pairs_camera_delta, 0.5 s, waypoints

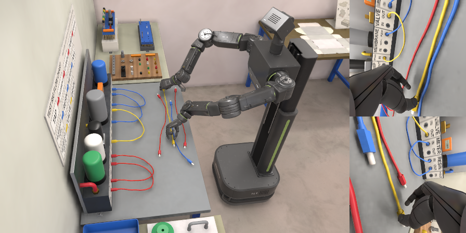R -73 -185 1995, -20 20 96, -95 19 -24, 11, tips 13 22 105, 12 57 105, 5 36 62, -8 34 55, -18 33 49. L -17 121 1683, -4 99 15, 100 4 0, 12, tips 13 -22 104, 13 -56 106, 5 -37 62, -9 -34 55, -18 -33 50. Base. Camera 1279, 4 -72 -69

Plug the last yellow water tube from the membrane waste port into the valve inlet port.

R: position x=+0 y=+9 z=+9 rotation rx=-0.1 ry=-0.5 rz=+0.0 thumb thumb_x=+0 thumb_y=+0 thumb_z=+0 index index_x=+0 index_y=+0 index_z=+0 middle middle_x=+0 middle_y=+1 middle_z=+0 ring ring_x=+0 ring_y=+1 ring_z=+0 little little_x=+0 little_y=+0 little_z=-1 | L: position x=-2 y=+8 z=+9 rotation rx=+0.1 ry=-0.1 rz=+0.3 grip=+1 thumb thumb_x=+0 thumb_y=+0 thumb_z=+0 index index_x=+0 index_y=+0 index_z=+0 middle middle_x=+0 middle_y=-1 middle_z=+0 ring ring_x=+0 ring_y=+0 ring_z=+0 little little_x=+1 little_y=+0 little_z=-1 | base forward=+0 left=+0 turn_left=+0.0
